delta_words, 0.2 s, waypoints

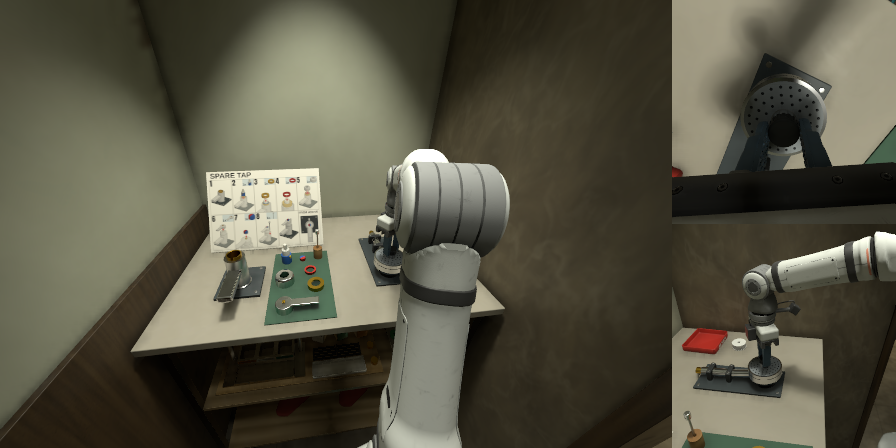R 172 420 579, 0 100 0, -79 -1 -61, 31. Base. Camera 1369, 0 49 87, 100 0 0

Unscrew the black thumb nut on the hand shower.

R right 1 near 2 ccw 29 tipleft 1 close 30 B500500500
